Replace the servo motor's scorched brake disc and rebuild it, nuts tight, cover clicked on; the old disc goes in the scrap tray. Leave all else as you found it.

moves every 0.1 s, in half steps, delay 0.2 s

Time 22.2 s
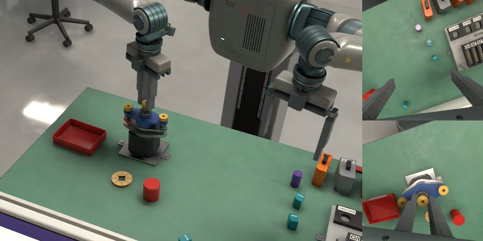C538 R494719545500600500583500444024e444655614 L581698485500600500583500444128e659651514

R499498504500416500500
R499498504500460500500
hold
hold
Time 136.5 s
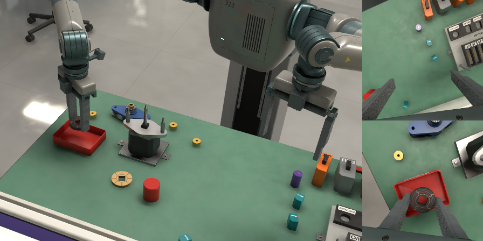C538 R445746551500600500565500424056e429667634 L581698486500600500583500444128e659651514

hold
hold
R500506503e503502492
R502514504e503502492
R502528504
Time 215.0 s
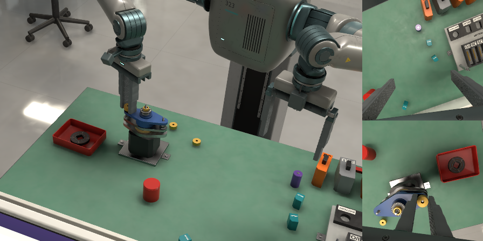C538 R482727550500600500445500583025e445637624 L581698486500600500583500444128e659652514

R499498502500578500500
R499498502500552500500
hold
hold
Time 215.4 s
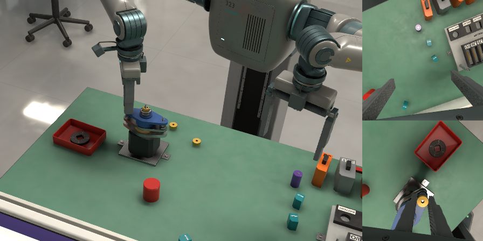C538 R482727550500600500491500600025e448633624 L581698486500600500583500444128e659652514

hold
hold
R500498503500502500517
hold
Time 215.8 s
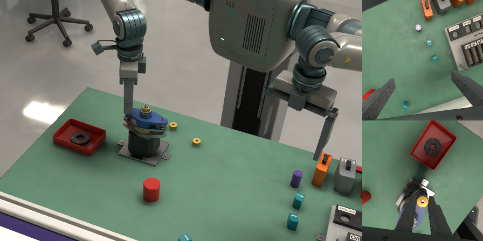C538 R481727550500600500495500600025e448633624 L581698486500600500583500444128e659652514

hold
hold
R499492504
R499480504
R500458503499496502500
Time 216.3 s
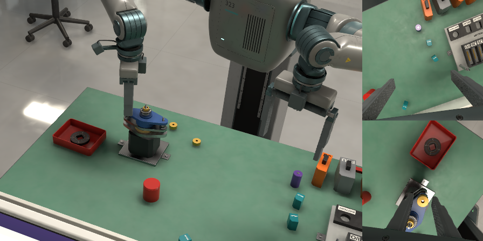C538 R482727550500600501496499600042e448633623 L581698485500600500583500444128e659652514

R505428503500486500500
R517408504500472500500
R533402506500452500500
R555420509500430500500e519476497
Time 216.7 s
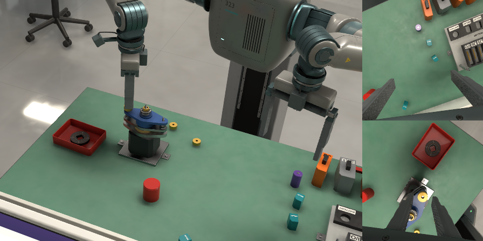C538 R482717550500600500489500599042e449629626 L581698485500600500583500444128e659652514

R578452511500408500500e521492480
R597494514500390500500e518512464
R609534515501378498500e516534445
R612564515501370498500
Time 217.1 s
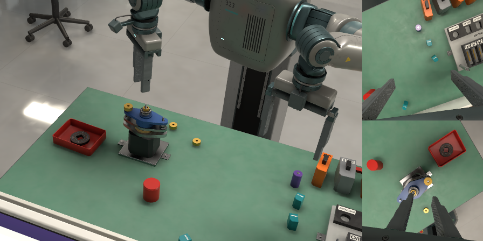C538 R495707551499600500442500581042e453626624 L581698486500600500583500444128e659652514

R609584515501368498500
R603596516501368498500
R597604514500368497500e522580423
R588608513500370497500
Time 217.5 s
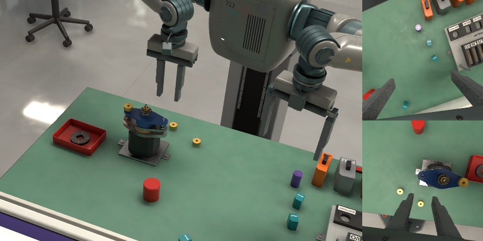C538 R514720553499600501401499515042e456636612 L581698485500600500583500444128e659652514

R580610512500376497500
R568606511501388498500
R552594509498408499500
R536576508498428499500
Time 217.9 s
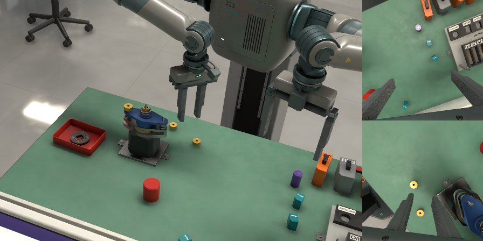C538 R529740554499600501418500443042e460650599 L581698485500600500583500444128e659652514

R520552507498452499500
R509532504500470500500
hold
hold
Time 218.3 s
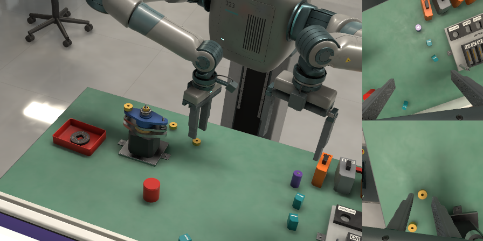C538 R533751555499600500443500418042e462659594 L581698486500600500583500444128e659652514

R499500502
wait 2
R498506503
R499516504
R499532504e499520494
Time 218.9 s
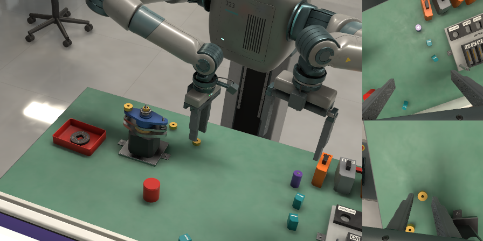C538 R534752555499600500445500417042e462660594 L581698486500600500583500444128e659652514

R500540503e500524493
R500538503e500524493
R499528502e502520494
Re498512499
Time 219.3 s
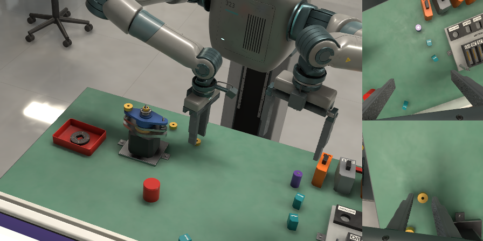C538 R533757555499600500444500417042e463664592 L581698486500600500583500444128e659652514

R500504503498500499500
hold
R500498503500500500475
R499498502500500500500
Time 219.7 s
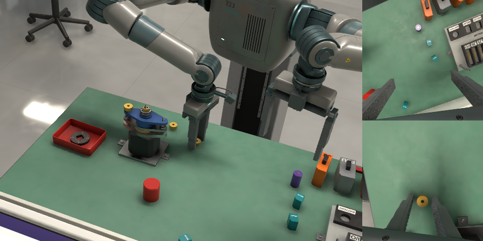C538 R533760555500600500444500417042e462665592 L581698485500600500583500444128e659652514

hold
hold
hold
R500498503500500500492
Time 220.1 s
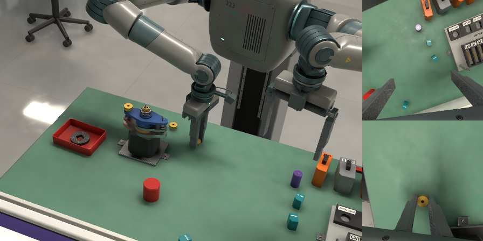C538 R533760555500600500444500417025e462665592 L581698486500600500583500444128e659652514

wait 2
R499488502
R499476502
R499454502
R499436504500498500500
R498420503500488500500
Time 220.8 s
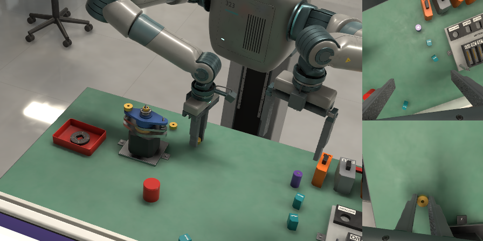C538 R533757555500600500444500417025e462663593 L581698485500600500583500444128e659652514

R496414502500472500500
R494410498500442500500e495458518
R489412495500412500500e493468517
R485414494500390500500e487480518
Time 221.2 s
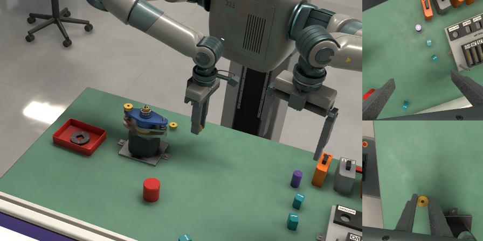C538 R533743555500600500458500409025e461655596 L581698486500600500583500444128e659652514

R479418492500378500500e485496514
R472422488500376500500e479512512
R467426484500376500500
R461434483502378501500
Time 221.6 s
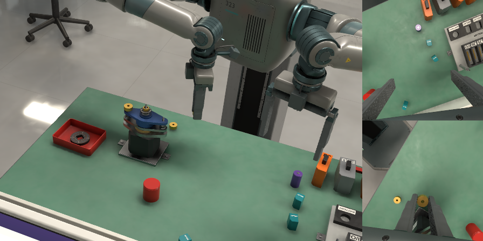C538 R530728553500600500526500404025e458653599 L581698486500600500583500444128e659652514

R454438478502378501500
R449448475500378500500
R445458471500380500500e484516509
R439474469500382500500e485518507
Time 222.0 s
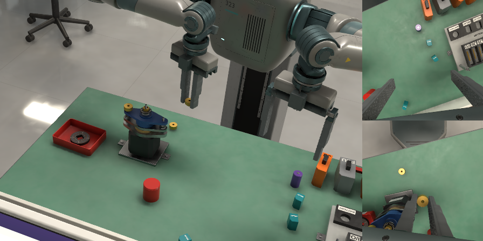C538 R522717549500600501585500447025e455655601 L581698485500600500583500444128e659652514

R437492468499382502500
R439510469499384502500
R449530475497400500500
R464542482500420500500
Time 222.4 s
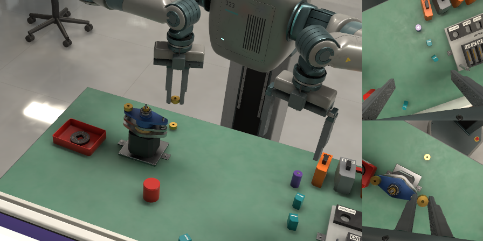C538 R511715543500600501599500515025e452660603 L581698486500600500583500444128e659652514

R481540492500450500500
R491530499499474502500
R499516502
hold
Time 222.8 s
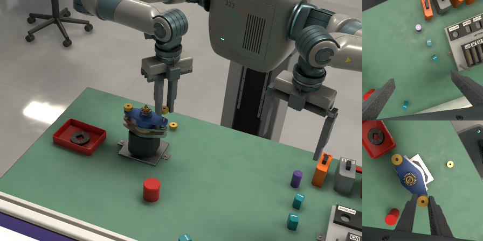C538 R507722540500600501587500550025e450666603 L581698485500600500583500444128e659652514

R500500503
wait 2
R500500503
R500502503
R500508503
R500510503
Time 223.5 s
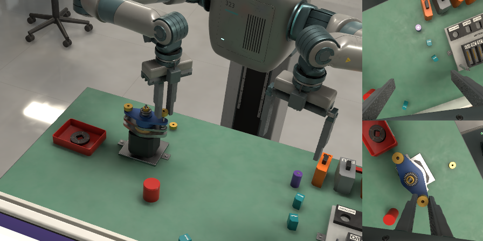C538 R507723540500600500586500551025e450667603 L581698485500600500583500444128e659652514

R500512503
R499510504
R498508503
R498506503
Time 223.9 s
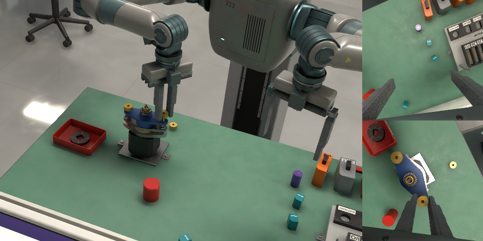C538 R507725540500600500586500551025e450668602 L581698485500600500583500444128e659652514

hold
hold
hold
R500500503500548500490e504464505
